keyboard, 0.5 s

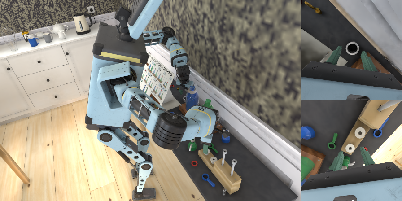R 191 845 684, 0 100 -1, -37 -1 -93, 52. L 155 884 1194, 9 99 12, 80 0 -60, 61. Base. Camera 941, -7 61 79, 99 11 0

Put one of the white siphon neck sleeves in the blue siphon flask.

L> d3 f25 s1
